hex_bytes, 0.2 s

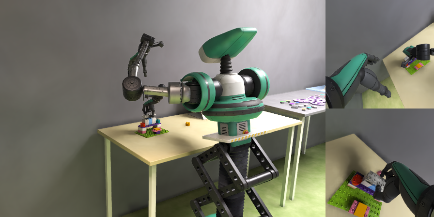R -85 577 2040, -1 100 1, -67 -2 74, 16, tips 17 25 107, 17 67 108, 7 45 63, -11 43 56, -22 42 51. L -126 264 1841, 0 100 0, 57 0 -82, 96, tips 15 12 123, 21 -106 124, 4 -106 125, -13 -107 122, -28 -104 102. Base. Camera 1428, 0 25 97, 100 -2 0

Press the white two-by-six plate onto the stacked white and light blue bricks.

80280481A800800800FD2800800800800800800800800800800800800800800800800800800800800800000800800800800800800800800800800800800800800800800800800
